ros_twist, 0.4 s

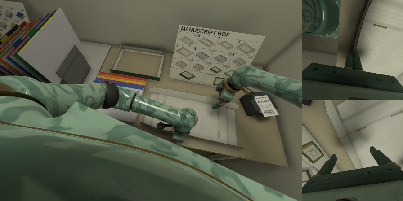R 519 -163 881, 4 6 -100, -100 -2 -4, 103. L 272 -30 826, 0 -2 -100, 98 19 -1, 1. Base. Camera 89 26 1477, 41 18 -89, 41 -91 0

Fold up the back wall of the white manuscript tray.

right_twist: {linear: {x: -0.002, y: 0.016, z: -0.041}, angular: {x: -0.11, y: 0.04, z: 0.34}}
right_gripper: {position: 0.103}
left_twist: {linear: {x: 0.000, y: 0.000, z: 0.000}, angular: {x: 0.00, y: 0.00, z: 0.00}}
left_gripper: {position: 0.000}
cmd_vel: {linear: {x: 0.000, y: 0.000}, angular: {z: 0.000}}
